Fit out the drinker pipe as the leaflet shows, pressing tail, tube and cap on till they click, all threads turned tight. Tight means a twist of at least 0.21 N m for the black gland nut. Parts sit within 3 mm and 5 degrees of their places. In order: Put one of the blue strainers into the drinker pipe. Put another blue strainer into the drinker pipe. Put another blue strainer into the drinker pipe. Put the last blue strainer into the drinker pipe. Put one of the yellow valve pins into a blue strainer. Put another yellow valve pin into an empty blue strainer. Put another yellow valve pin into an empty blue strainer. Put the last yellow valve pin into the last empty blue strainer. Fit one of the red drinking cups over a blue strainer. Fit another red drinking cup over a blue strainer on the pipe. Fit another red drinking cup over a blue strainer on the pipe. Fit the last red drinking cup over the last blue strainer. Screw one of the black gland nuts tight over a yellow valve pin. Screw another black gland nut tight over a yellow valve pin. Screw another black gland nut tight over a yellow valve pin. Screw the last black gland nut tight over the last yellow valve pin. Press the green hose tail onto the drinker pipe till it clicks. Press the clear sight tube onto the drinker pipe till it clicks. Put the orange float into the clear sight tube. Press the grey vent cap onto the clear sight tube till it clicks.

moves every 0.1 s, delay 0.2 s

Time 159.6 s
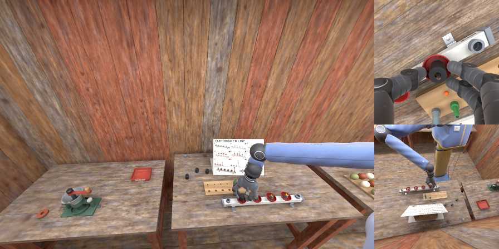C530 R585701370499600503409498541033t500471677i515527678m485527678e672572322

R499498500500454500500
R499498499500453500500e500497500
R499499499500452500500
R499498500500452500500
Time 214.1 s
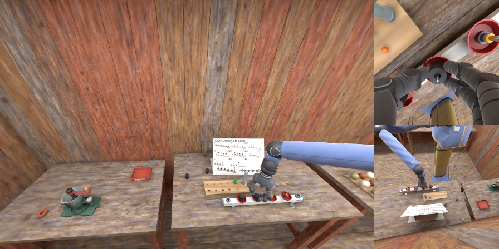C530 R609701373500600497579498438023t500476677i515520679m485522678e680567309

R500498499501534500500t500514495i500493497m500491497
R500498499501544500500t500524490i500486494m500483494e504498494
R500498498500549500500t500529487i500481492m500477492
R500498499500550500500t500529486i500481492m500477491
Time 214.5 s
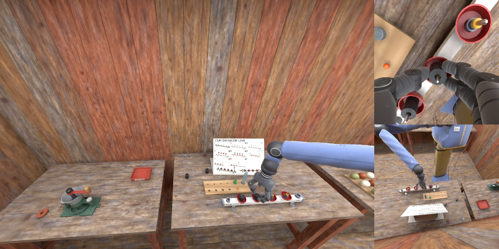C530 R610701373499600498543499410019t500478677i515517678m485522678e680567307

R500498499500550500500m500476491
R500498499501550500500
R499498499501549499500
R499497499500548499500
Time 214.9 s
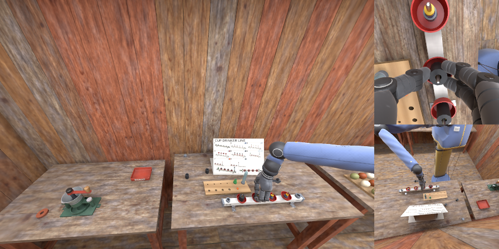C530 R610701373497600499470498405018t500479676i515517677m485522678e681567305

R499497500500548500500e502498498
R500498500501548500500
R500497500501547499500
R500497500501547499500
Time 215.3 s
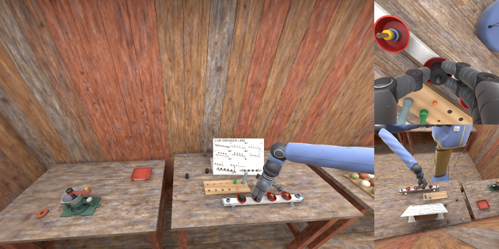C530 R610701372497600500420498440018t500479676i515517678m485523678e682567304

R499498501501548499500
R500497501501548499500
R500497501501548499500
R500498501501547499500
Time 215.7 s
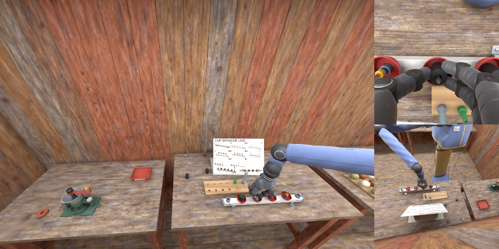C530 R610701372499600503401498515018t500480676i515517678m485523678e683568304

R501497502501543499500e499498504
R501497502500535499500
R502497502500520499500
hold
